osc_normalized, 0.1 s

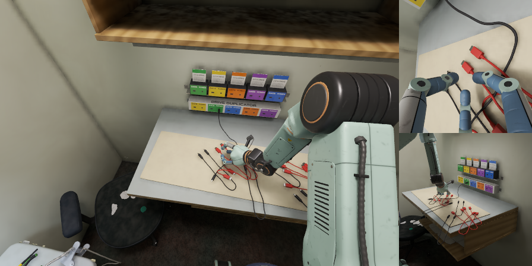R 508 160 875, 52 57 -64, -43 -48 -77, 26, tips 0 -21 146, 19 11 146, -19 10 146. Base. Head 8 50. Camera 46 221 1555, 64 9 -77, 14 -99 0

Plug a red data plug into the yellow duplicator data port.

[0.020, 0.019, -0.007, 0.000, -0.001, -0.007, 0.63, 0.000, 0.000, 0.000, 0.000, 0.000, 0.000, 0.000, 0.000, 0.000, 0.000, 0.000, 0.000, 0.000, 0.000]
